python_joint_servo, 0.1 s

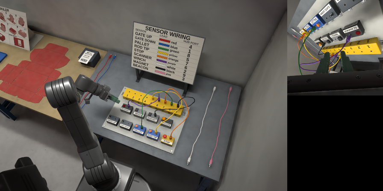R joints -40 32 105 -41 70 96, 460 88 1001, 18 -66 -73, 58 67 -46, 26. Torso joints 463. Base. Camera -119 -367 2116, 49 24 -84, 34 -94 -6
arm.servo_j([-0.690, 0.560, 1.833, -0.720, 1.218, 1.674])
arm.gripper.move(0.026)
torso.move(0.463)
base.move(0.000, 0.000, 0.000)

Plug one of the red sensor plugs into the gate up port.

arm.servo_j([-0.714, 0.652, 1.714, -0.813, 1.215, 1.254])
